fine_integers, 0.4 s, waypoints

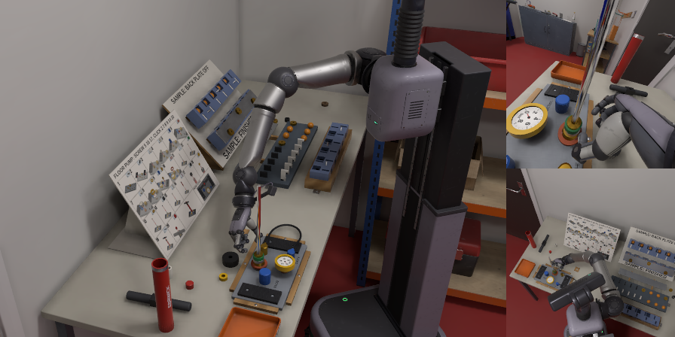R 522 130 69, -32 39 -86, 82 57 -5, 23, tips 13 15 90, 13 64 91, 5 37 62, -8 34 55. Base. Camera 883 1351 1126, -24 -81 -53, -96 28 0
52191,12990,6936,-12356,-23335,-2694,2276,1347,1496,9026,1339,6414,9114,528,3651,6201,-816,3356,5495,0,0,0

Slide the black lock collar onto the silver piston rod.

52851,9983,10003,-12954,-23039,-2861,2295,1411,1465,9084,1328,6427,9136,529,3652,6214,-820,3370,5432,7,-2,2
